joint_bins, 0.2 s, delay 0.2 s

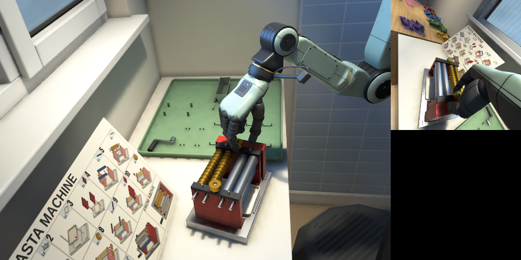R joints -71 4 125 10 -93 -12, 181 462 158, 0 1 -100, 6 100 1, 16, tips 21 33 149, 21 84 151, 8 52 89, -14 48 80. Torso joints 689. Base. Camera -365 913 720, 70 -40 -59, -56 -82 -11

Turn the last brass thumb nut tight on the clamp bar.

133 127 128 130 128 124 35 128 128 128 128 127 128 128 128 128 128 128 128 128 128 128 128
